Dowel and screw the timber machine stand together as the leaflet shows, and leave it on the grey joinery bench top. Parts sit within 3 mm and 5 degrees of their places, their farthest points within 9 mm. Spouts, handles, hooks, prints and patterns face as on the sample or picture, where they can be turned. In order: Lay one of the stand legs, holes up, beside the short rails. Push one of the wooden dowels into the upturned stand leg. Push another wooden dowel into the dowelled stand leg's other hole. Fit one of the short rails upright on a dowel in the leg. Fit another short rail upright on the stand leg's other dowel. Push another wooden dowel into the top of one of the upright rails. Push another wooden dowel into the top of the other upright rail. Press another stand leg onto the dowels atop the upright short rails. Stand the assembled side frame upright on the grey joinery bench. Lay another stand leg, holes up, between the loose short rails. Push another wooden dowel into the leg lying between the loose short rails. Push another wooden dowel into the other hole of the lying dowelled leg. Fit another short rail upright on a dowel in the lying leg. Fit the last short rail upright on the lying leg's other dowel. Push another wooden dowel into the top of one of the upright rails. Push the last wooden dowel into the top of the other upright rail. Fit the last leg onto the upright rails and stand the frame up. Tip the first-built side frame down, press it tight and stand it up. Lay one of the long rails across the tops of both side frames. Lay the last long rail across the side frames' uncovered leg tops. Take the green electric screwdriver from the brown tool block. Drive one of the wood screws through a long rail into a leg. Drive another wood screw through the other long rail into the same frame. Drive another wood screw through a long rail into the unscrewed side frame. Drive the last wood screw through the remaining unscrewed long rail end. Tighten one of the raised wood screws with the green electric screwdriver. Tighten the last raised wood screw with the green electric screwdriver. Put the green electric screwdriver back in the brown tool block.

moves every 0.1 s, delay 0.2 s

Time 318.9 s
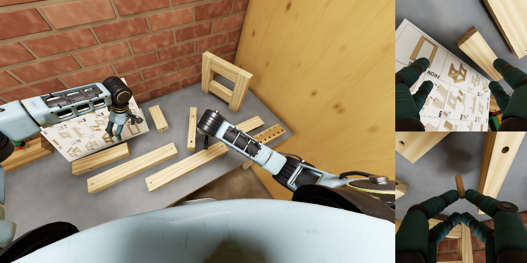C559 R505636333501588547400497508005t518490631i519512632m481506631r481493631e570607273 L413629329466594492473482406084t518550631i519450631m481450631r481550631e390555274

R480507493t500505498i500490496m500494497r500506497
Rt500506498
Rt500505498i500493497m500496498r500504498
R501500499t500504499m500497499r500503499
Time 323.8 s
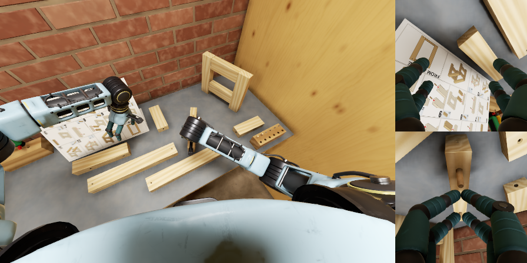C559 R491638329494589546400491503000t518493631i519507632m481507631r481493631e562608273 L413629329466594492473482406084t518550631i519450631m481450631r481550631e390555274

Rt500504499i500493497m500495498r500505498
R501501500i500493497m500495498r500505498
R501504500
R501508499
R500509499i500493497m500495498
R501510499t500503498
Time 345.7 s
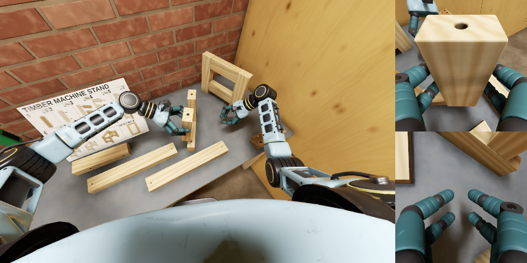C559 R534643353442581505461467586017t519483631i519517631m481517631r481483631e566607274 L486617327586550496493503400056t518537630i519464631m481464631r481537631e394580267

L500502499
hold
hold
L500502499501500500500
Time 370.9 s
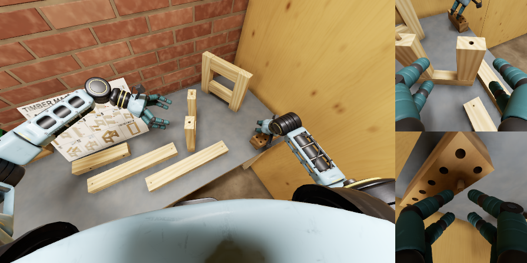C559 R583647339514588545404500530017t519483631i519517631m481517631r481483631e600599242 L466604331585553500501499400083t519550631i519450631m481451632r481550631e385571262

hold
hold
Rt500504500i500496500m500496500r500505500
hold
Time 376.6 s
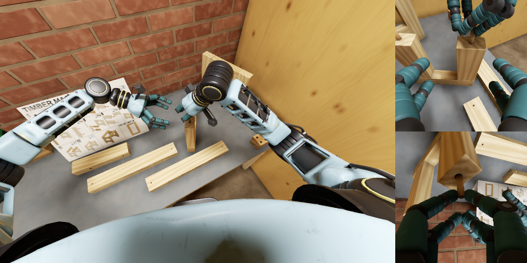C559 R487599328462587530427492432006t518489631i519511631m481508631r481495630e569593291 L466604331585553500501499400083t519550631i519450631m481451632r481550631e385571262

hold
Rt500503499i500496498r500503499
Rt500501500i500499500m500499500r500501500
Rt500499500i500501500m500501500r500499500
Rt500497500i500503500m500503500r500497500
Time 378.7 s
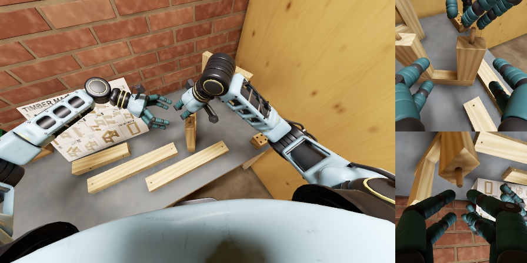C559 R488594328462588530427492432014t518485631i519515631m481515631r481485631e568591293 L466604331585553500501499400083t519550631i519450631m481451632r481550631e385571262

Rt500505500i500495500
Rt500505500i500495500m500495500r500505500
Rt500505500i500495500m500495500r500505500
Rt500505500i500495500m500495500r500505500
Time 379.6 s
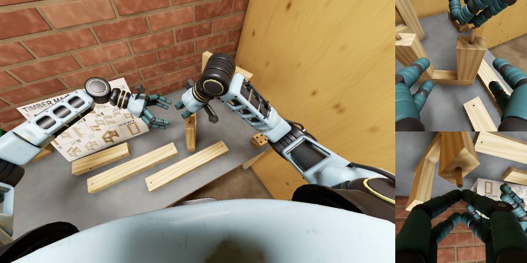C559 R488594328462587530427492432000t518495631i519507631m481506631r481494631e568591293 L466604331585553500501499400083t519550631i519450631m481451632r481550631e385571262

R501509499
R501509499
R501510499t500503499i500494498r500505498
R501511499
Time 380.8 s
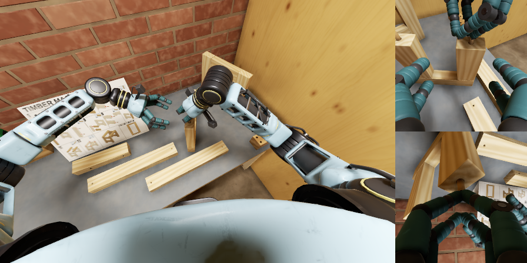C559 R488601329462587531427492432000t517496629i519506631m481505630r481495630e570594291 L466604331585553500501499400083t519550631i519450631m481451632r481550631e385571263

hold
hold
hold
R500503498t502528481i500459464m500460465r500540464 L490504497499499503500t500497500i500505500m500504500r500495500
R500492498499499500500t502536469i500452444m500453444r500547444 L478511495499498506500t500487500i500521500m500520500r500479500
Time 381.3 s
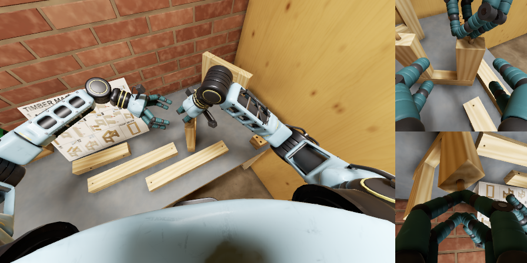C559 R488602329462587530427492432000t517496629i519506630m481505630r481495630e570594291 L466604331585553500501499400083t519550631i519450631m481451632r481550631e385571263

R500485499500495500500t502536468i500452442m500453443r500547442 L464518491498496511500t500495500i500509500m500508500r500491500
R500479499502491500500t501535469i500453443m500454444r500546443 L455522488497495515500t500502500i500496500m500496500r500504500
R501479499503485499500t500520487i500463470m500465470r500535470 L449524485497494517500m500490499
R502482500503481499500t500484505i500499499m500501499r500499499 L447525485496494518500
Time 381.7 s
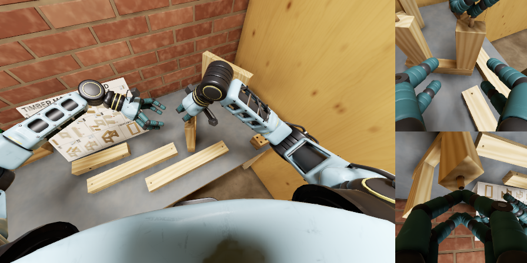C559 R488599328461588528429492430000t519497628i519505630m481504630r481496630e569593291 L458609329580560502504498400064t519542632i519462632m481462632r481538631e383570258

R502485504503478499500t500448504i500548502m500550502r500450502e501490507 L446526486496494519500e488485482
R502487507503477499500t500447503i500555501m500555501r500445501 L446527487496494519500e490486484
R502489510503477500500t500459497 L446527487496494520500
R503492511502478501500t500483496 L447527486496493520500
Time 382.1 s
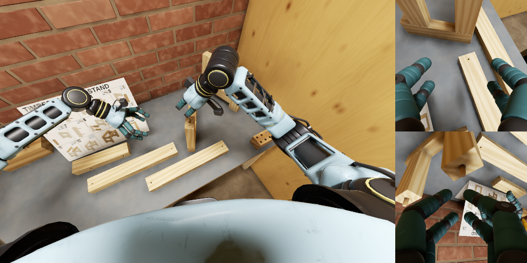C559 R488593329457587522447495415039t518467635i519523634m481524634r481476634e570589295 L439618324565576505513495401079t519548632i519452632m481452631r481548631e378565251

R503494511502481501500 L447527486496493519500
R503496510501485501500 L448529486496493519500
R503498507501491501500 L448529486496493519500
L448530486496493520500
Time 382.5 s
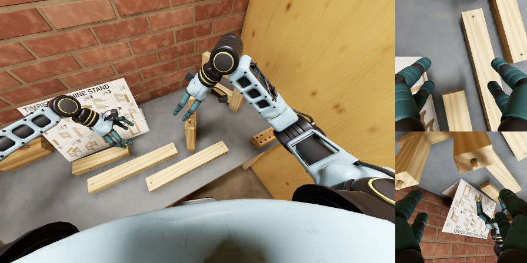C559 R488590333452587512473498404103t518440631i519559631m481559631r481441632e571585297 L417630319544590505523494403079t519548632i519452632m481452631r481548631e374561244

L449531485497493520500
L450531485497492519500
L453532485497492519500
L456533485496493518500
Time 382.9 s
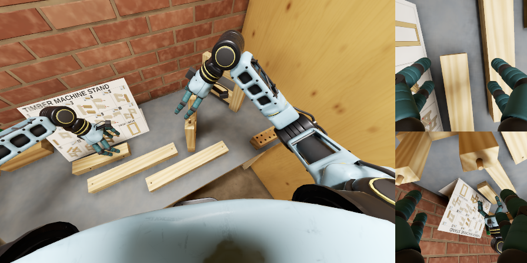C559 R488590334451586510476498403104t518440631i519560631m481560631r481440631e571585297 L400640315524597504532496405079t519548632i519452632m481452631r481548631e374561242

L465530488497494515500
L475525491498496512500
L488515495
L495507497
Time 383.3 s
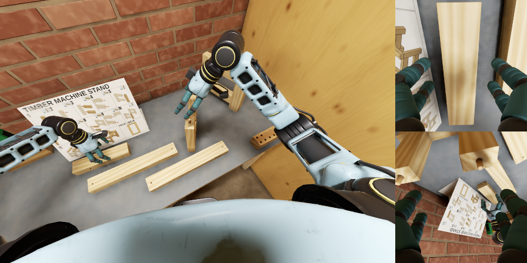C559 R489590335451586510476498403104t518440631i519560631m481560631r481440631e571585297 L384652310503600501540499409079t519548632i519452632m481452631r481548631e374563241

hold
hold
hold
hold
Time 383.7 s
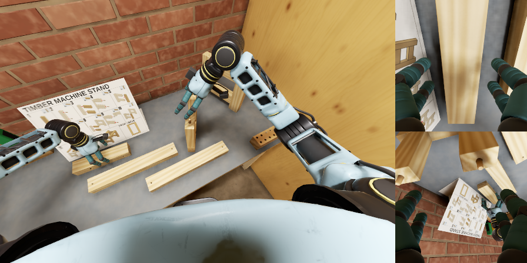C559 R489590334451586510476498403104t518440631i519560631m481560631r481440631e571585297 L382654309500600501541500409079t519548632i519452632m481452631r481548631e374564241

hold
L502499500
R502500499 L503498500
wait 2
L501499499
hold
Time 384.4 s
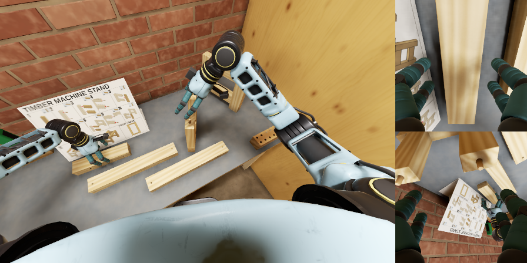C559 R489590335451586510476498403104t518440631i519560631m481560631r481440631e571585297 L383654310500600501541500409079t519548632i519452632m481452631r481548631e374564241

hold
L500509499499499501500
L500519498t500496500i500505500m500506500r500495500e504506509
L501526498t500489500i500511500m500512500r500489500
L501524499m500512500
L501516499t500491499i500510499m500505500r500490499
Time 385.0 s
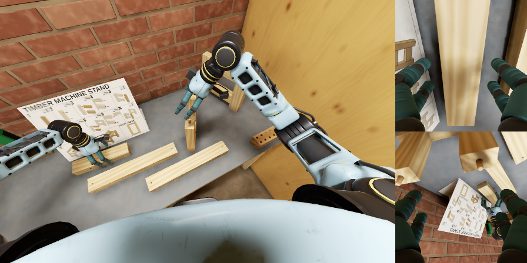C559 R489590335451586510476498403104t518440631i519560631m481560631r481440631e571585297 L382658309500600500542500409075t519546632i519454632m481455631r481546631e375565244

Li500504500m500501500r500496500
L501502499t500499500i500501500m500502500r500499500
Lt500482497i500529494m500530494r500472494
Lt500465488i500553476m500553476r500449477
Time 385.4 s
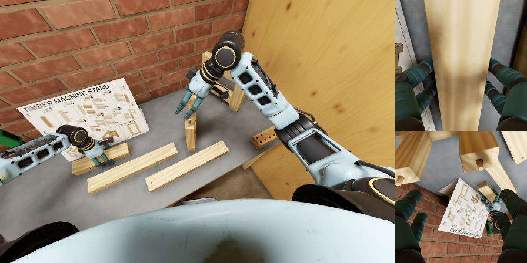C559 R489590334451586510476498403104t518440631i519560631m481560631r481440631e571585297 L382663309500600500542500409059t519537631i519461631m481461631r481538631e376567245

Lt500455480i500562461m500562461r500439462
Lt500460484i500557468m500557468r500444469
Lt500466488i500551476m500551476r500450476
Lt500471491i500545482m500545482r500456482
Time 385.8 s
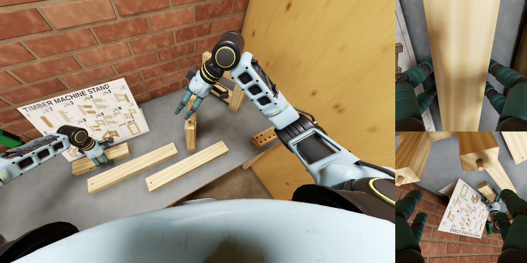C559 R489590335451586510476498403104t518440631i519560631m481560631r481440631e571585297 L382664309500600500541500409055t519535630i519464631m481464631r481535631e376567245

R502499500500499500500 L501497500t500476494i500539487m500539487r500463487
R506494506500498500500 L501488500t500477495i500536489m500537489r500465489
R511487513500496500500 L502476500500501499500t500478495i500535489m500536489r500466489
R517479522501493500500 L504463500501505497500m500535489r500466490
R522473527502490500500 L507455501502509494500
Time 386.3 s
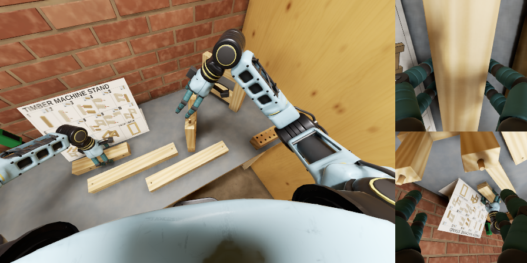C559 R490588336451586509478498402104t518440631i519560631m481560631r481440631e572584298 L383661309500600500541500409056t519535630i519463631m481463631r481536631e376566244

R524470531502489500500 L512451502503514491500
R523470531501489500500e503468515 L516451504503518489500i500536489m500536489
R519475527501491500500e503470513 L520453506503520488500
R515480520501494500500 L524456507504520487500
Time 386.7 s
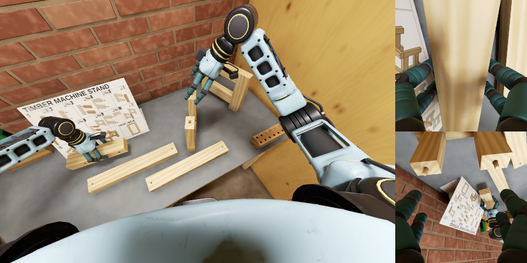C559 R496580346450586505489499401104t518440631i519560631m481560631r481440631e572578301 L385647310507600502531500405056t519536630i519463631m481463631r481536631e373561240

R510488511501497500500 L527458508505520487500
L530460509506520487500
L532463509507519487500
L533465510508519487500
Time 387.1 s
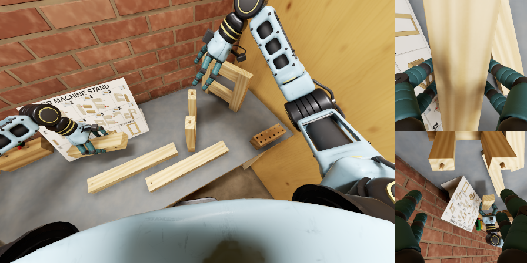C559 R501574352450586501497499400104t518440631i519560631m481560631r481440631e572569305 L395630313525597504504503400056t519536630i519463631m481463631r481536631e372557237

L534467511508518486500
L535469512508518486500
L536470512509518487500
L537472512510518487500
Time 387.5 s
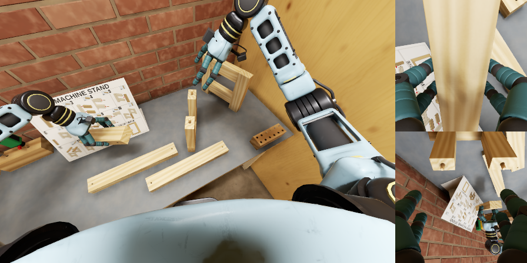C559 R501574352450587502496500400104t518440631i519560631m481560631r481440631e572569305 L407619317541591505483513402056t519536630i519463631m481463631r481536631e372557239

L537473512511517487500e503500512
L537475512512516486500e504503514
L537476512513515486500e504503513
L538477512513515486500
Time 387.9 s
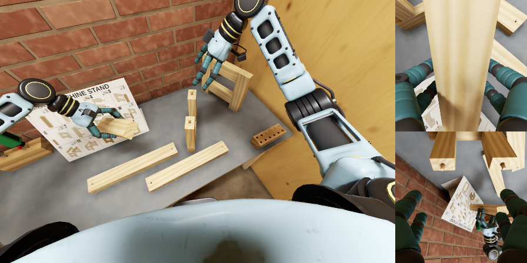C559 R501574352450587502496500400104t518440631i519560631m481560631r481440631e572569305 L420610322556582506466529410056t519536630i519463631m481463631r481536631e373557243

L538478512512515486500
L538479513512515486500
L539481513513514486500
L539482513515513486500
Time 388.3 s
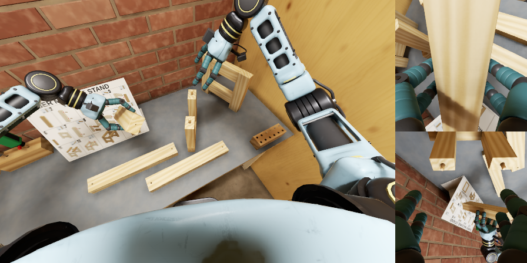C559 R501574352450587502496500400104t518440631i519560631m481560631r481440631e572569305 L433602326571571505458548423056t519536630i519463631m481463631r481536631e375560249

L539483513516511486500
L539484513516511485500
L539486512515511485500
L540487513515511485500m500537488r500465489
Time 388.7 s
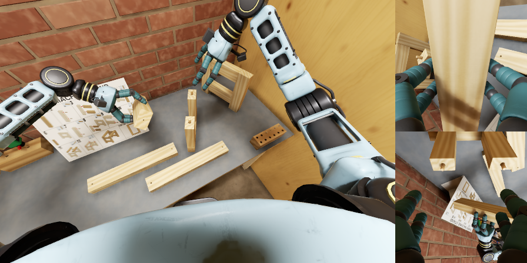C559 R501574352450587502496500400104t518440631i519560631m481560631r481440631e572569305 L447596331582557505457568440056t519536630i519463631m481463631r481536631e379565255

L540488513515510485500e520517522
L541489513516509484500e521517521
L541491513516508484500
L541494512517507484500
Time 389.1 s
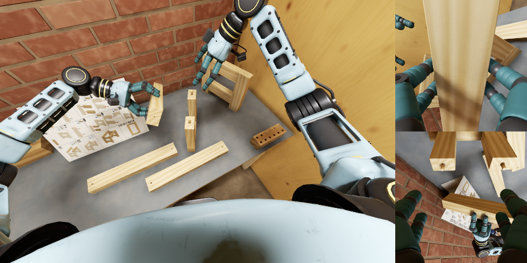C559 R501574352450587502496500400104t518440631i519560631m481560631r481440631e572569305 L459592336591542503463582457056t519536630i519463631m481464631r481536631e384569260

L541496513517505484500
L542500512517505483500
L542504512516504483500
L540509511516504484500
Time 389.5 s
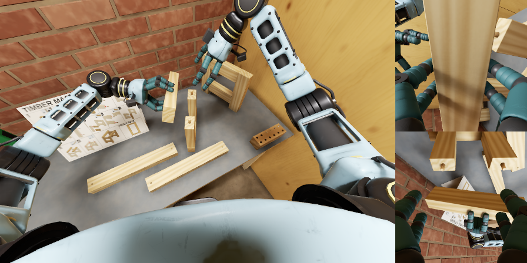C559 R501574352450587502496500400104t518440631i519560631m481560631r481440631e572569305 L475590341598520501480596480056t519536630i519464631m481464631r481536631e395579268

L534515509514503486500
L525518506511503489500
L515515502
hold
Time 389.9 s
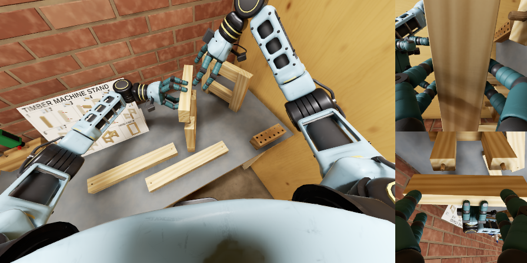C559 R501574352450586502496500400104t518440631i519560631m481560631r481440631e572569305 L486593345600504498496600496056t519536630i519464631m481464631r481536631e406585272

hold
hold
hold
hold
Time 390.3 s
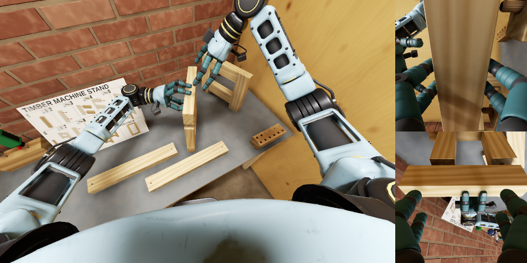C559 R501574352450586502496500400104t518440631i519560631m481560631r481440631e572569305 L489596346600500497500600500056t519536630i519464631m481464631r481536631e411588274

hold
L499499498
R499499499 Le499497502
L499499497501500499500
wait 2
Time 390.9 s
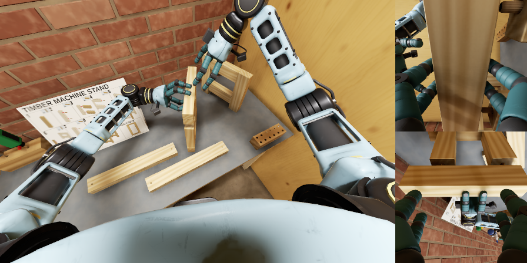C559 R501574352450586502496500400104t518440631i519560631m481560631r481440631e572569305 L489596345600501497499600499056t519536630i519464631m481464631r481536631e411587274

hold
L501501498
L501504497500499500500
L500506497
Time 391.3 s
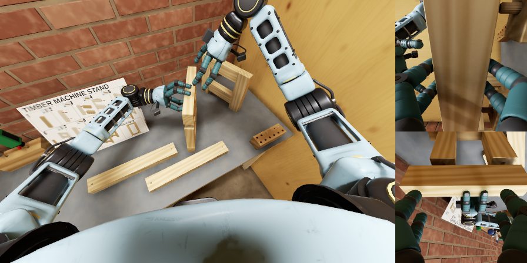C559 R501574352450586502496500400104t518440631i519560631m481560631r481440631e572569305 L488596345600500497500600500056t519536630i519464631m481464631r481536631e411587274

L500506497
L500505498
L500504498
L500503498
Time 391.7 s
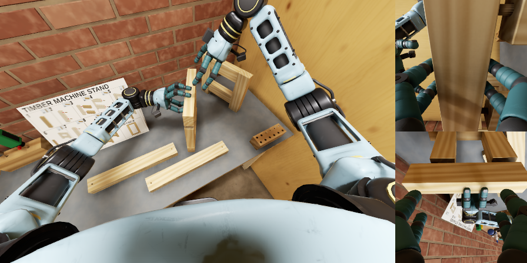C559 R501574352450586502496500400104t518440631i519560631m481560631r481440631e572569305 L489599345600500498500600500056t519536630i519464631m481464631r481536631e411588273

hold
hold
hold
L500504499
L500507499
